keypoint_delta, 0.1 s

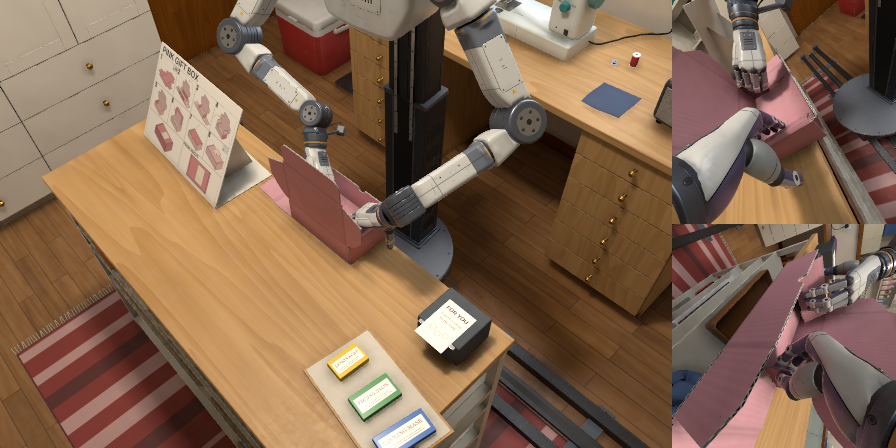R -159 1216 1111, -52 80 -30, 58 7 -81, 0, tips 15 42 122, 25 55 125, 4 54 123, -12 52 122, -27 53 109. L 14 1202 963, 1 100 -1, 71 -2 -70, 80, tips 15 -4 126, 21 -98 127, 4 -100 125, -13 -103 122, -27 -94 107. Base. Camera 2092, -6 77 64, 100 7 0

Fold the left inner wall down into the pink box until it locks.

R499509501500502503500502503t504527486i495483492m500495498r501495498l500500500 L495503503496500502505501498t500500500i500500500m500500500r500500500l499497498 B500500500
